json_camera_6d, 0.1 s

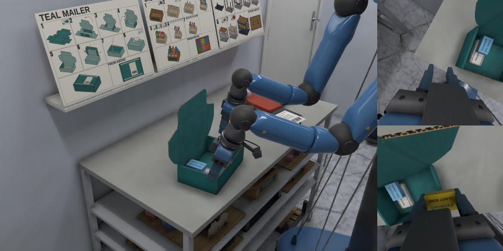R 156 8 1456, -16 79 59, 62 -38 68, 69. L 78 150 1157, -34 77 55, 34 -44 83, 34. Base. Camera 840, 0 -88 -48
{"right": {"position": [0.156, 0.008, 1.456], "rotation": [-0.764, -0.477, 0.434, 0.624, -0.377, 0.684], "gripper": 0.069}, "left": {"position": [0.078, 0.150, 1.157], "rotation": [-0.878, -0.466, 0.113, 0.343, -0.444, 0.828], "gripper": 0.034}, "base": [0.000, 0.000, 0.000]}

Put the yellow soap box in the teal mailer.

{"right": {"position": [0.131, 0.033, 1.412], "rotation": [-0.796, -0.454, 0.400, 0.582, -0.391, 0.713], "gripper": 0.059}, "left": {"position": [0.079, 0.150, 1.157], "rotation": [-0.877, -0.466, 0.113, 0.343, -0.445, 0.827], "gripper": 0.034}, "base": [0.000, 0.000, 0.000]}
